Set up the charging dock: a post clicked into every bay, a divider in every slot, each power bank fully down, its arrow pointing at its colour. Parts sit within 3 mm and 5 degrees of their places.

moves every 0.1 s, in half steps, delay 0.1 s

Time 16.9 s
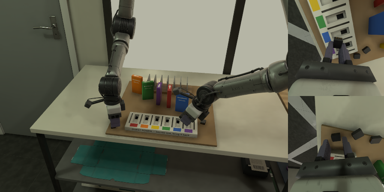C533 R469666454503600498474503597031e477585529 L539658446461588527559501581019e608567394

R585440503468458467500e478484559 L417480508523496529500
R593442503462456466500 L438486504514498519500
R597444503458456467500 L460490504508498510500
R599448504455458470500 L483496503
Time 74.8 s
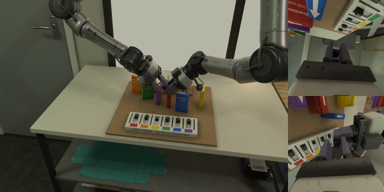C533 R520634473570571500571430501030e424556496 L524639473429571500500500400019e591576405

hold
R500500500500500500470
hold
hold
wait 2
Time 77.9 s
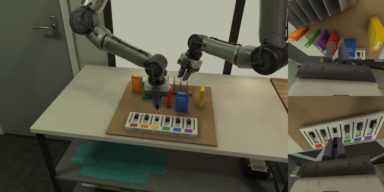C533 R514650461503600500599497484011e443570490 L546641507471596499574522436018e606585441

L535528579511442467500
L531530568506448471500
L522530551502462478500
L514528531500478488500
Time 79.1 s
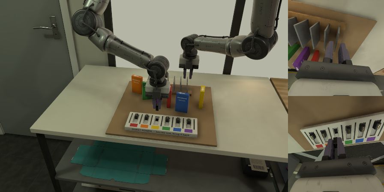C533 R514651461500600500599500483011e445571489 L555651527500600500599500483018e607583468

R500562498 L504514499
R502558500 L502520498
R500544502 L500526500
R498526502 L500528500
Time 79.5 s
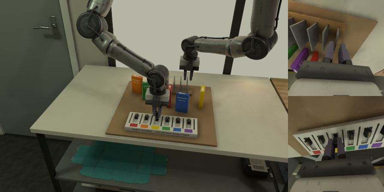C533 R514662461500600500599500483011e450573490 L556654527500600500599500483018e607583468

R498512502 L502524498
R498506502 L504516499500500500482
R500504500
R504502499
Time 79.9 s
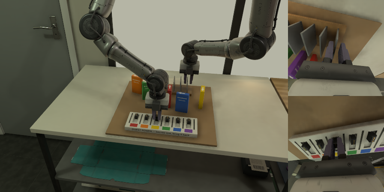C533 R513666461500600500599500483011e451574490 L557659526500600500599500483018e606583468

R502502498
R500502500
hold
hold
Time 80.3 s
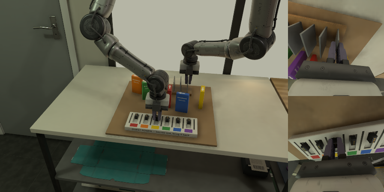C533 R514666461500600500599500483011e452575490 L556659527500600500599500483004e606583468

hold
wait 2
R498506500
R498512500
R500514500
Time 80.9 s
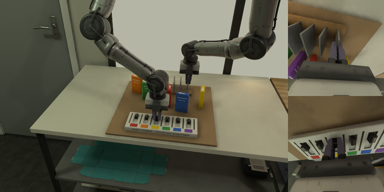C533 R513666461500600500599500483011e452575490 L557659527500600500599500483003e606583468

R500518500 L500502500
hold
hold
R500510500 L502488498
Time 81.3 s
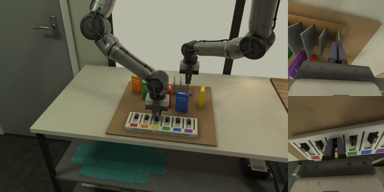C533 R513667461500600500599500483011e452575490 L556659527500600500599500483003e606583468

R500502500500500500513 L503472496
L508454481
R500500500 L514442460
L520432433e546496436
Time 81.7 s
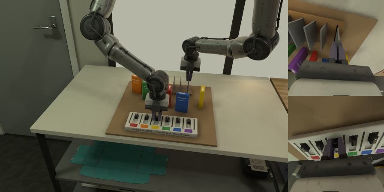C533 R513667461500600500599500483019e452575490 L557652524500600501599500483003e609583466

L522424413
L517426397
R500498500500500500494 L514432391
R500488502 L505444383
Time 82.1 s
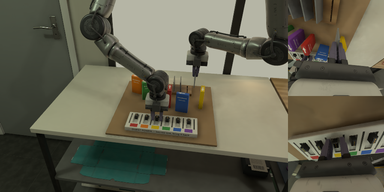C533 R514667461500600500599500483024e452575490 L561637506500600501599501483003e619582452

R497474505 L498456379
R487460524 L487472375
R479448551 L478490375
R474438578 L465514381
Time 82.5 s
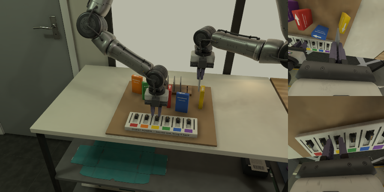C533 R512660464500600500599500483018e449573491 L560629482500600500599500483003e625578434

R473432594 L457534387
R475434605 L448556402
R479438612 L441570417
R490448618 L441578439
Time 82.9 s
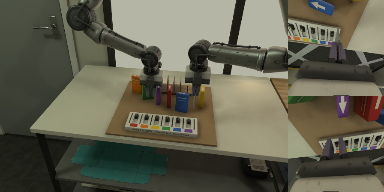C533 R507647483500600499599500483018e436569503 L551637460500600500599500483003e621576420

R498460622 L448574457
R512474625 L466558475
R521488627 L482538488
R537510622 L495518497
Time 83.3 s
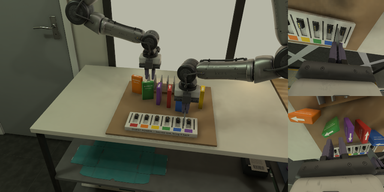C533 R507639508500600500599500483018e431566519 L541651452500600500599500483003e612578418

R547528610e544522574
R556544585e558528567 L502500498
R556550564e560530545
R543544537
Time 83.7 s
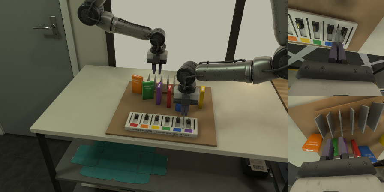C533 R517646529500600500599500483018e440570534 L541652451500600500599500483003e611579418

R527530516
R511514506
hold
hold
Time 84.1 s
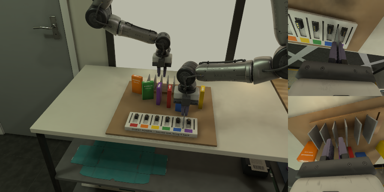C533 R522651533500600500599500483018e447573537 L541652451500600500599500483003e611579418

hold
hold
R498514500 L501502506
R498526500500502500500 L500504512
R500532498 L500506512
